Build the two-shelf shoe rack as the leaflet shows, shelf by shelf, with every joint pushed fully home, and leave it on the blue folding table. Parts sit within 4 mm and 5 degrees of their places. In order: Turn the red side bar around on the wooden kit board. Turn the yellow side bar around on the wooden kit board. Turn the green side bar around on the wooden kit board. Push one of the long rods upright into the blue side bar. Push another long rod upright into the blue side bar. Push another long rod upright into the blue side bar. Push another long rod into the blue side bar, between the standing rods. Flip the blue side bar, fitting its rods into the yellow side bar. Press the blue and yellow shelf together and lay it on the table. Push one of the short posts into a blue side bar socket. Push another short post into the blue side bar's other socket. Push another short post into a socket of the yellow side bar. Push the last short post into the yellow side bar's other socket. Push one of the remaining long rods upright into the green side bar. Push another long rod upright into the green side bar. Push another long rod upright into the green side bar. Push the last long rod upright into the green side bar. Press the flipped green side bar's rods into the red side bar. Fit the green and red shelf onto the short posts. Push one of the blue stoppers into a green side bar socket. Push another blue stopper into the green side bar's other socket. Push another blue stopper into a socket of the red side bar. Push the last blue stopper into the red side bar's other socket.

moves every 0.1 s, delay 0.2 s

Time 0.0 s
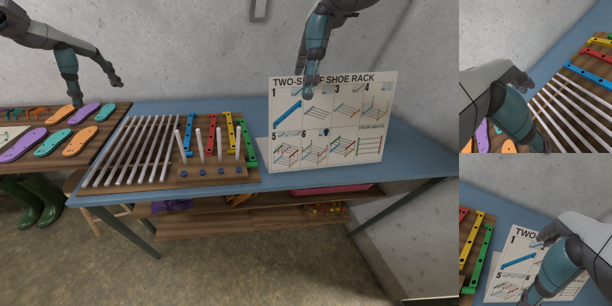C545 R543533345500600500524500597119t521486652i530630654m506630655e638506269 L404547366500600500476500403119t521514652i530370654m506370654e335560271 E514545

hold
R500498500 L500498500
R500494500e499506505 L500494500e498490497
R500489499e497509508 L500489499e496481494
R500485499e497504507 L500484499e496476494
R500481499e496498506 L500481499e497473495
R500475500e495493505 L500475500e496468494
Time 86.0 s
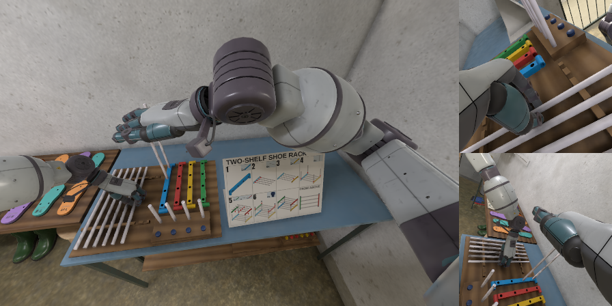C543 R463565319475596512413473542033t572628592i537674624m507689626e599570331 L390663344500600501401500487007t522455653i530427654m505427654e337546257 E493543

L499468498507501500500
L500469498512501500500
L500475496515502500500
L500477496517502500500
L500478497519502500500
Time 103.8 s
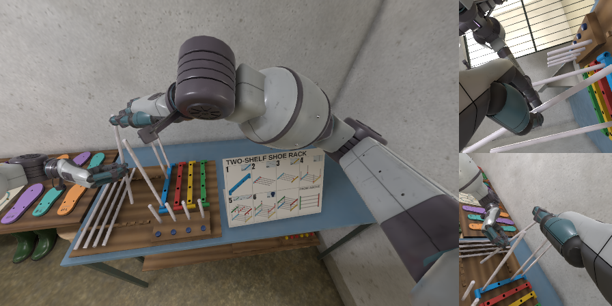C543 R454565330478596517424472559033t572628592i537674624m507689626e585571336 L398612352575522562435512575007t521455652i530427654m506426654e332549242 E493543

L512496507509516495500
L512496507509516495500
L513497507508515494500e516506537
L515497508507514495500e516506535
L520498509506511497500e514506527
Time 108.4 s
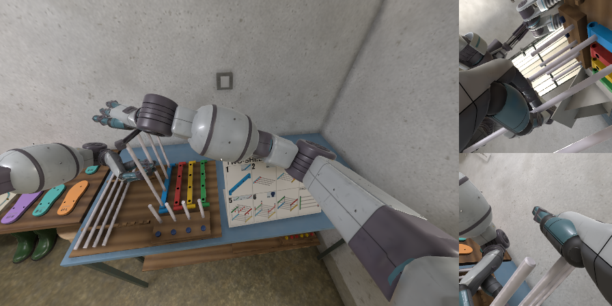C543 R413585362463588529430453554032t572628592i537672626m507689626e561589334 L419618359596499527473499596007t521455652i530427654m506426654e348561275 E493543

R500514500 L500505500t502487496i499509497m501506498
R500513500i500499500 L500503500
R500513500i501503495
R500512500
R500509500
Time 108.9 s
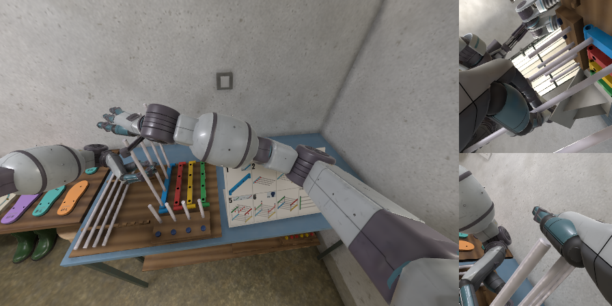C543 R413592362463588529430453554032t572628592i537672626m507689626e562593332 L420620359596499527473499596007t522455652i530427654m507427654e348562276 E493543

R500509500
R499511501
R499513502
R499513502e503505497
Ri500499500
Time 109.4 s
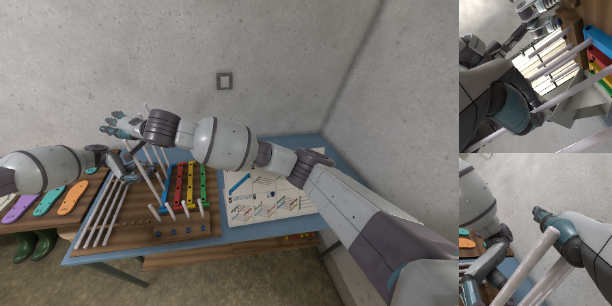C543 R413594362464588529430453554033t572628592i537674624m507689626e561594332 L419620359596499527473499596007t522455653i529428654m507427654e348563276 E493543

Ri500504495
L500500501
hold
hold
R499504502i500499500 Lt502481493i500511496m500506497
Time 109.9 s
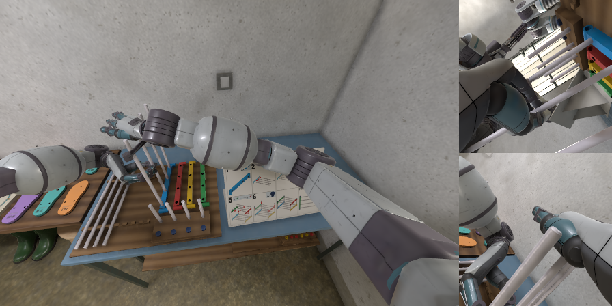C543 R413594363465589528429455554033t572628592i537674624m507689626e562593333 L419621359596499527472499596007t522455653i529428654m507427654e348563276 E493543

R499495502 Lt503479493i500512496m500507497
R502480501 Lt503479492m500508496
R508466498500500502500i501506493 Li499513495
R522466494499499500500e517479507
R535475492499499498500e530479505
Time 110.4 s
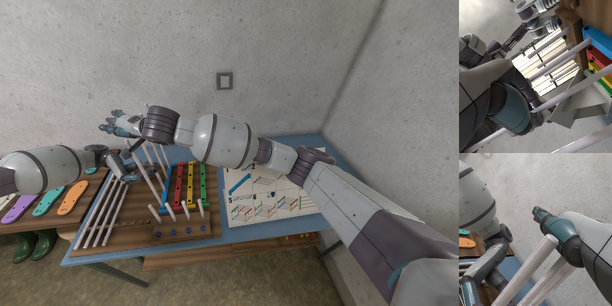C543 R414588362464589529430454554031t572628592i537671628m507689626e563590333 L420620359596499527473499596007t522454652i530427654m507427654e348562275 E493544

R545482490498499497500i500500499 L501499500
R550487489497498497500i500500499 L501498500
R552489489497498497500i500499500 L500493500
R552490489497498496500i500505494e548485493 L500486500
R552489488497498496500e548481491 L501480502503500501500e496487497
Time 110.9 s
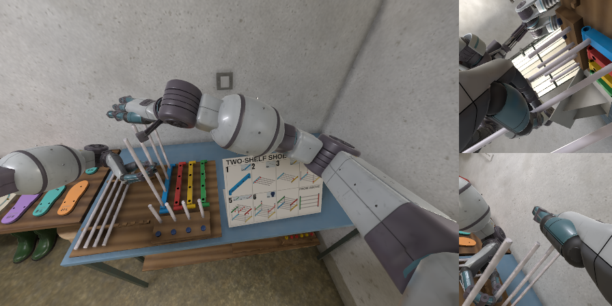C543 R435577357466591525427458554032t572628592i537672626m507689626e583582333 L420620359596499527473499596006t522454652i529427654m506427654e348562275 E493543

R552489487497499496500e548482488 L502478504507500501500e496486497
R552488488497499496500 L503477507512500501500e496487497
R552490488497498496500i500499500 L505479509516501502500t500480493i500515495m500505498
R552489489497498496500 L505480511519501503500
R552489489497498496500 L505480511519500503500
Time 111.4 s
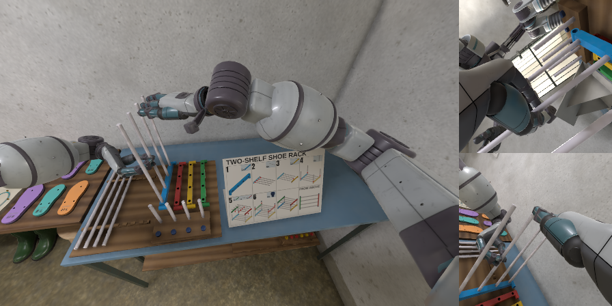C543 R463571350471593521423464553033t572628592i537674623m507689626e609573326 L421609361596497527473486595006t523454652i529426654m507429653e346555274 E493543

R550490489497498496500i501506493 L505482510519500502500
R546491489497499496500 L505485511519500502500
R534493492497499497500e530484480 L505492513519500502500
R521496496 L504500515519500502500t499481493i501517494m500506497
R510498499i500499500 L503508517518500503500e503499505
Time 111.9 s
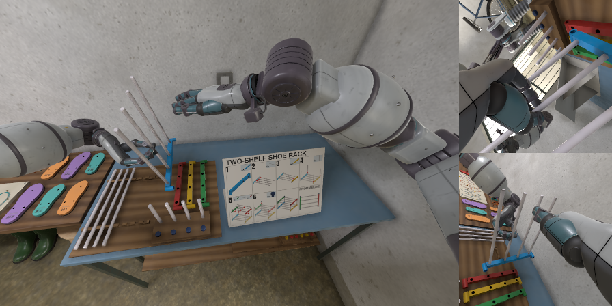C543 R489565344476596517420471552033t572628592i537674624m507689626e630565313 L424599367597492524475452584006t523453652i529426655m506428654e345552273 E493544

L503511518518500503500e504501506
L504511518519500502500e504503505
Ri501506493 L505512516519500502500
L505509514519499502500
L505505512519499502500
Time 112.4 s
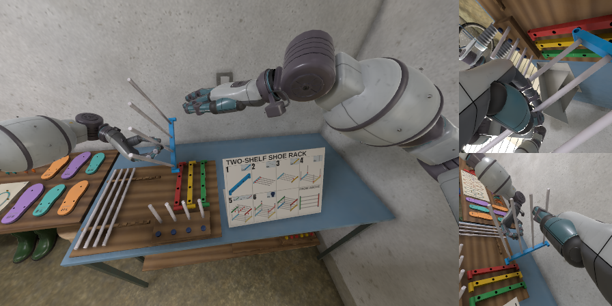C543 R493565343477596515419472552031t572628592i537670628m507689626e633564311 L426604376597488519478425563006t523454652i530426655m506428654e347554276 E493543

L506499507519500503500
Ri500499500 L506493504519500503500
Ri500499500 L506490502519499502500t498481493
L507490501519499502500e492496488
Ri501505493 L506490500519500502500e493496489
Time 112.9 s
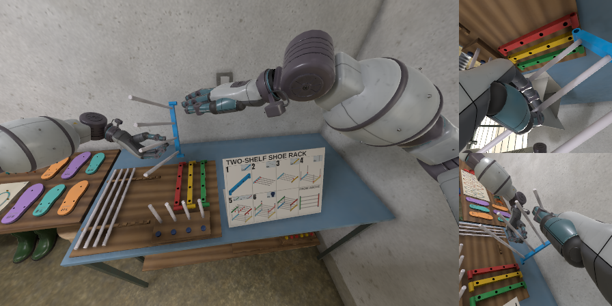C543 R493565343476596515419472552033t572628592i537673625m507689626e633564311 L429604381598486514482407533006t523454652i530426655m506428654e345555273 E493543

L506491501519500502500e494499489
L506496501518500502500
L506502501517500502500
Ri500504495 L504503500511500501500
Ri500499500
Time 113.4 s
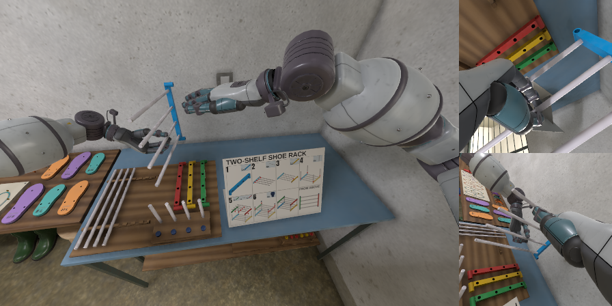C543 R493565344476596515419472552033t572628592i537674624m507689626e633564311 L432600381599486509486401499006t523454652i530426655m506428654e342555268 E493543

Ri500503495
hold
hold
L500500500
L500501500501500500500t497481493
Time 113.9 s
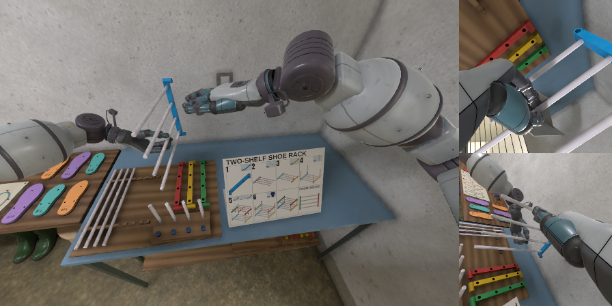C543 R493565343477596515419472552033t572628592i537673625m507689626e633564311 L433600381599486508486401493006t523454652i530426655m506428654e342555267 E493543

Ri500499500 L503505501508500501500
Ri500504495 L505510501515500501500
L506513501518500501500
R500500499 L506513501519500502500
L506511501520500502500e499511494
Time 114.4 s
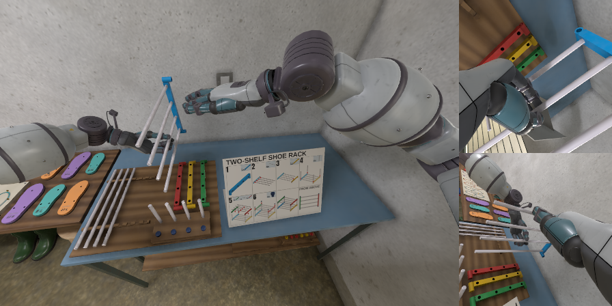C543 R493565343477596515419472552032t572628592i537673625m507689626e633564311 L435603382599486505487403479006t522454652i530427655m506428654e342559266 E493543

Ri500499500 L507506501520500502500
L506498501519500502500
R500500500 L506490501519500501500
Ri501506493 L506485501519500501500
L507483501518500501500
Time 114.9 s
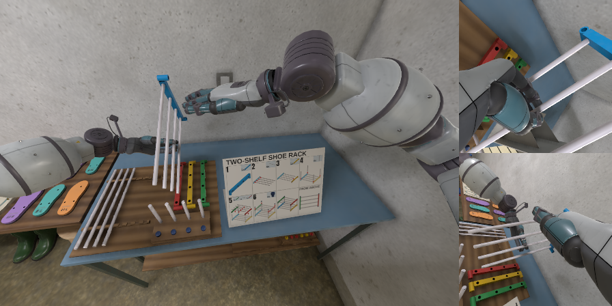C543 R493565343477596515419472552032t572628592i537671627m507689626e633564311 L438606382599489500491417446006t521454652i530427654m506427654e341565262 E493543

L507482501518500501500
Ri500500499 L507483501519500501500
Ri500500499 L506486501519500501500e500510495
Ri500499500 L506490502519500501500
Ri501505494 L506496503519500501500t501481493i499514495
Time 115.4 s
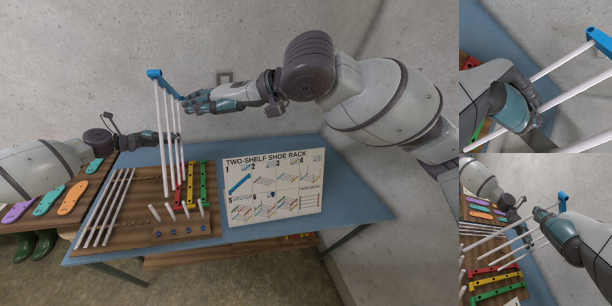C543 R493565343476596515419472552033t572628592i537673625m507689626e633564311 L442597383600493496492440420007t520454652i530428654m506426654e341570259 E493543

L507501503519500501500
L506502504518500501500e511534497
L506502504518500501500e515541496
Ri500499500 L506503503518500500500e517543496
L506504502516500500500e518541496
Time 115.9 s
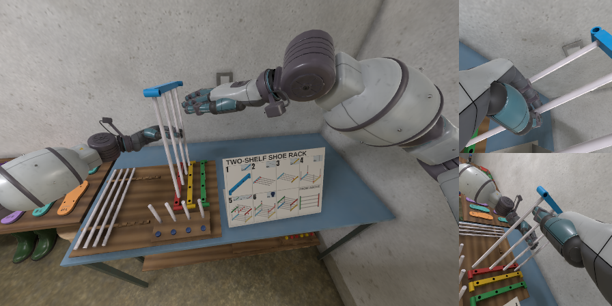C543 R493565343476596515419472552033t572628592i537675623m507689626e633564311 L445596384600498493493472404007t519454652i530429654m506426654e346585257 E493543

L504504502511500500500t503480493i499513495m501509496e516532497
Ri501506493 L502504501506500500500e512522498
L501506500e508515498
L501507500501500499500e507512498
L500506500e506510498
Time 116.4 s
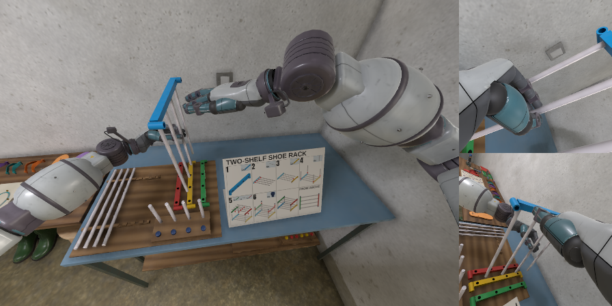C543 R493565343476596515419472552032t572628592i537673625m507689626e633564311 L447599385600501493493493401007t519455652i529429654m507425654e353600256 E493543

Ri499500500 L500506500e505510498
L501508500499500500500t505480493i500512495m500510496e505510499
L500506500e506509499
Ri500500499 L500505500e506509498
L500506500e506510498
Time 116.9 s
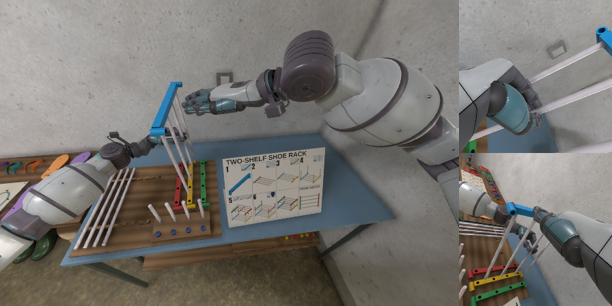C543 R493565343477596515419472552033t572628592i537674624m507689626e633564311 L447602385600501493493493400007t519455652i529429654m507425654e356605254 E493543

Ri501500499 L501507500e506510499
Ri501506493 L500505500e506508499
L500505500e506508498
L500503500e505508499
Le503505500
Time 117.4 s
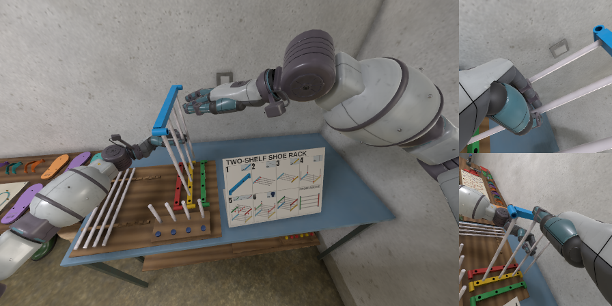C543 R493565343477596515419472552032t572628592i537673626m507689626e633564311 L447606385600501493493493400007t520455653i529429654m507426654e359610253 E493543

Ri500500499
Lt505479493
Ri500499500
Ri501504494
L499500498499499500500
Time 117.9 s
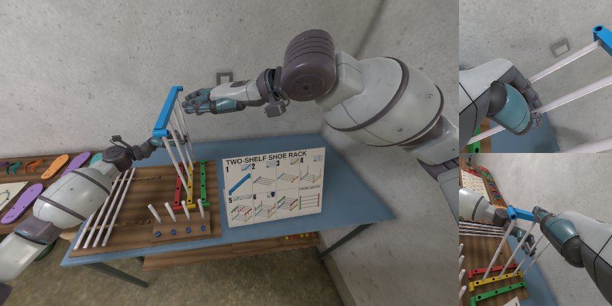C543 R493565343477596515419472552032t572628592i537672626m507689626e633564311 L447606385600501493493493400007t520455653i529429654m507426654e360612253 E493543

L498501497499497501500e499503492
L498502495500496501500e500505488
Ri500504495 L498503494500495501500e498504487
L498503495500495501500t506479492e498504488
Ri500499500 L499505497499497501500e502506491
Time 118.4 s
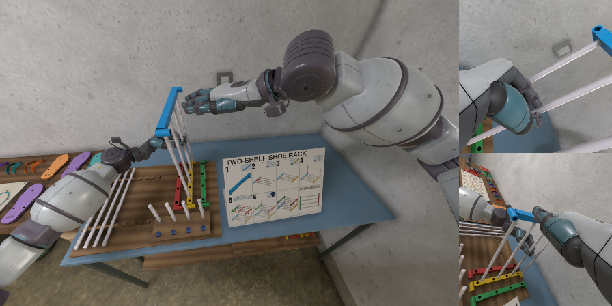C543 R493565343476596515419472552033t572628592i537674624m507689626e633564311 L447607384600502497498493400007t520455653i529429654m507426654e359613249 E493543

Ri500499500 L500504499e505508495
Ri500499500 L500504500500499500500e506508497
Ri501506492 L500505500
hold
hold
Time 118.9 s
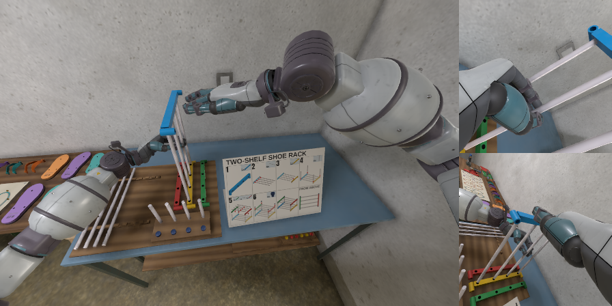C543 R493565343477596515419472552031t572628592i537670628m507689626e633564311 L446610383600503502502492400007t521454653i529428654m507426654e361617246 E493543

hold
hold
Ri500499500
Ri500503495
hold
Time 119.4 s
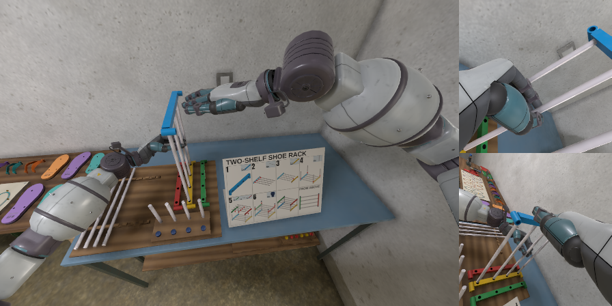C543 R493565343477596515419472552033t572628592i537674624m507689626e633564311 L446610383600503502502492400007t521454653i529428654m507426654e361616246 E493543

hold
hold
L500500500
L500502500501500500500
Ri500499500 L500503500502501500500
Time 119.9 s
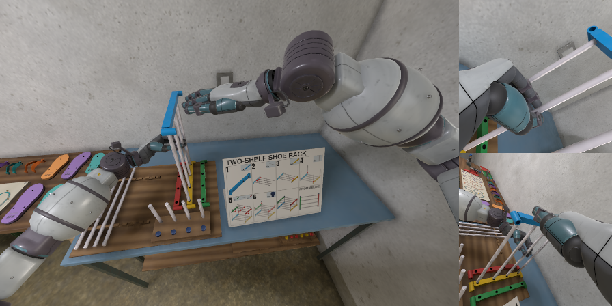C543 R493565343477596515419472552033t572628592i537674624m507689626e633564311 L446610383600503502502492400007t521454653i529428654m507426654e361616246 E493543

Ri500504495 L500504499
L501503500
L500502500
hold
Ri500499500
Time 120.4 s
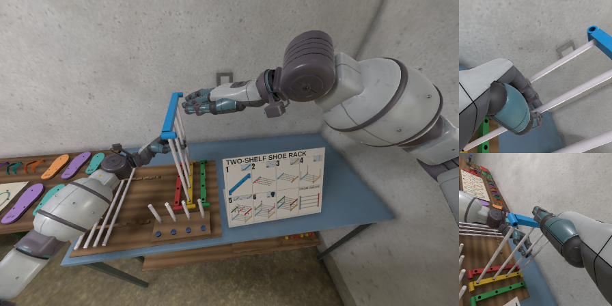C543 R493565343477596515419472552033t572628592i537675623m507689626e633564311 L446612383600503501501494400007t521454653i529428654m507426654e363618246 E493543

hold
hold
Ri501506493 L501501500500500501500
L501502500
L500503500
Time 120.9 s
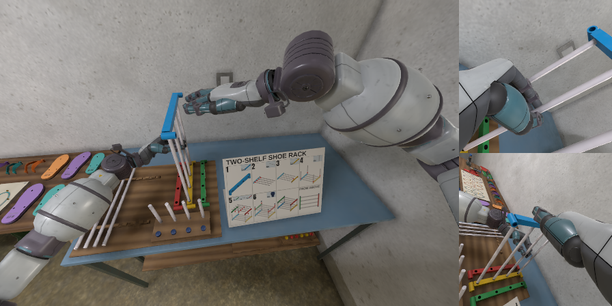C543 R493565343477596515419472552032t572628592i537671627m507689626e633564311 L446612383600504501501494400007t521454653i529428654m507426654e363618246 E493543

Ri500500499 L500503500e507509498
Ri500500499 L500503500e510512498
Ri500499500 L500503500
Ri501505494 L500501500
L500502500
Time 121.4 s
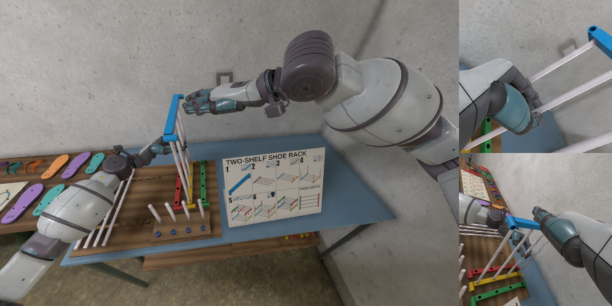C543 R493565343477596515419472552032t572628592i537672626m507689626e633564311 L446613383600504501501494400007t521454653i530428654m507426654e366622245 E493543

hold
hold
Ri500499500
hold
R499500501
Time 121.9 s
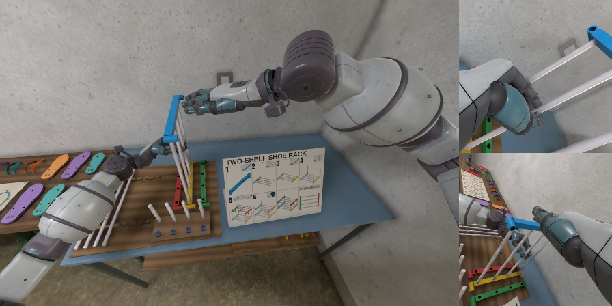C543 R493565343477596515419472552033t572628592i537674624m507689626e633564311 L446614383600504501501494400007t521454653i530428654m507426654e366622245 E493543

R493501506i501506493
R484503512501500501500 L499501500
R473505521502500503500 L499503500
R465506529502500504500i500500499 L499504500
R461506531502500504500i500500499 L500504500501500500500
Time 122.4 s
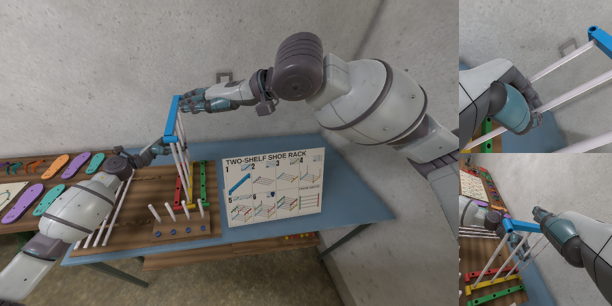C543 R486566349475595516420470552034t572628592i538675623m507689626e627567316 L446615383600504501501494400007t521454653i530428654m507426654e366622245 E493543

R461506531503500504500i499500500 L500503500
R461506531503500504500i500505494 L500502500
R461506531503500504500e466510516 L500501500
R461507531504500504500e467510514
R461506532504500505500i500499500e467511513
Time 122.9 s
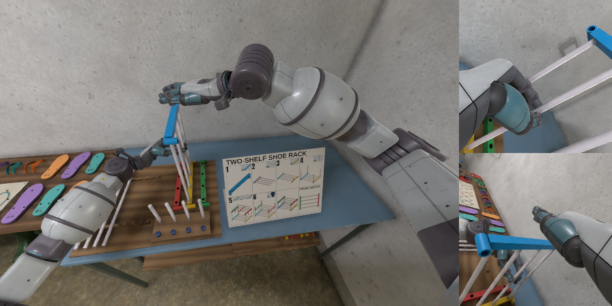C543 R465569366469593519422463550033t572628592i537674624m507689626e608573326 L446616383600504501501495400007t521454653i530428654m507427654e367623245 E493543

R461508531503500505500i500499500
R462507531503501504500
R468509526503501504500i501506493
R475513520503500503500
R486519511502500502500i501506492 L501500499t506479493
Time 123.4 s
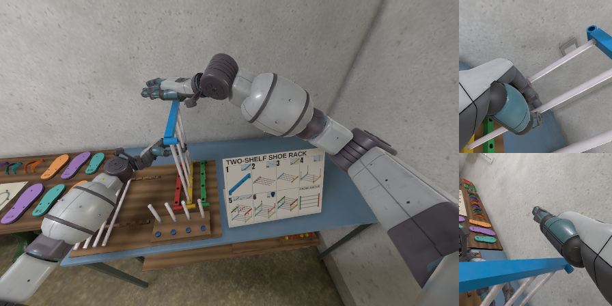C543 R445573382462590523425456549032t572628592i537671627m507689626e590578332 L446616383600504501501495400007t521454653i530428654m507427654e367623245 E493543

R495522504
R501520501i500499500
R502514500
R500506500i501504495
hold
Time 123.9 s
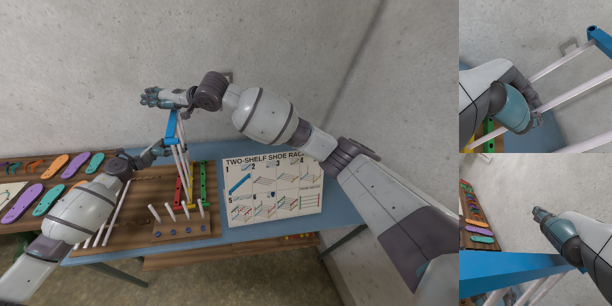C543 R441582385461589525426454548032t572628592i537671627m507689626e587584331 L446616383600504501501495400007t522455653i530428654m507427654e367623245 E493543

hold
hold
R501500499i500499500
R501501499
R500504500
R500507500i500506492
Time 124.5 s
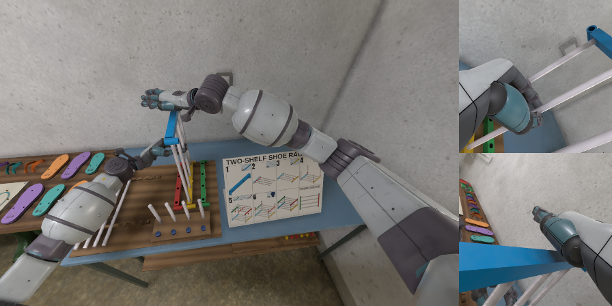C543 R441583385461589525426453548032t572628592i537672626m507689626e587585331 L446616383600504501501495400007t522455653i530428654m507427654e367623245 E493543

R500510500
R500512500e502504497
R500513500e502504497 L500500500
R500512500t499500500e502505497 L500501500
R500515500e501508496
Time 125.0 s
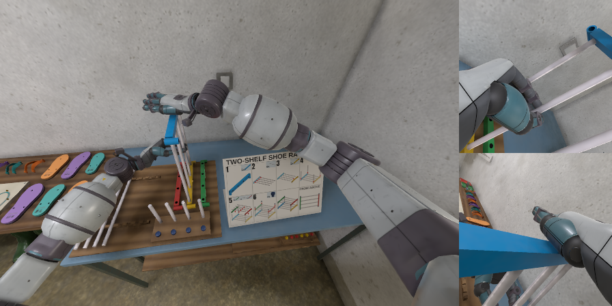C543 R441587385461588525426453548033t572628592i537674624m507689626e588587330 L446616383600504501501495400007t522455653i530428654m507427654e367623245 E493544

R499516501t499501500i500499500e502509496
R499517502t502500500i501503495
R499518502
R500518503t501499501
Rt502499501
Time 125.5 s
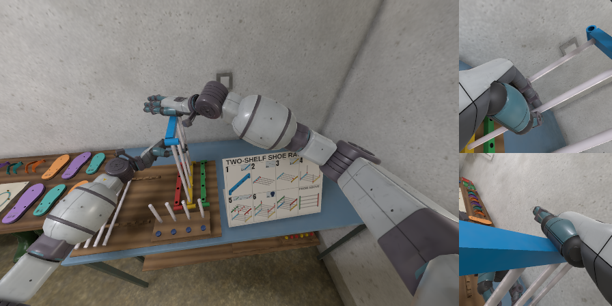C543 R441588385462590523425456549032t573628591i537672626m507689626e587586331 L446617384600504501502496400007t522454653i530427654m507426654e368624246 E493543

R499518504
Rt501499501
Rt500499501i500499500
R499518505i500504495
R499515504t499500501
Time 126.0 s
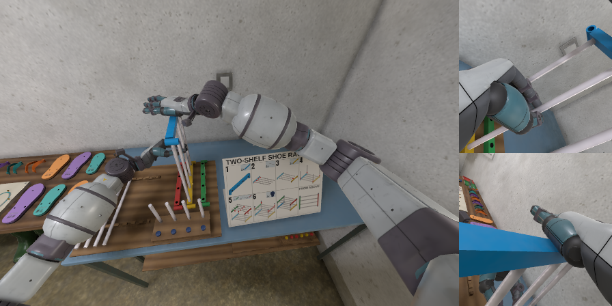C543 R441588385463590522425457549034t575627592i537674624m507689626e587585331 L446617384600504501502496400007t522454653i530427654m507426654e368624246 E493543

R499509503t498500500
R502499503t498501500
R509486504i500499500
R520476503503499502500t499501500
R535476501502498500500t499500500
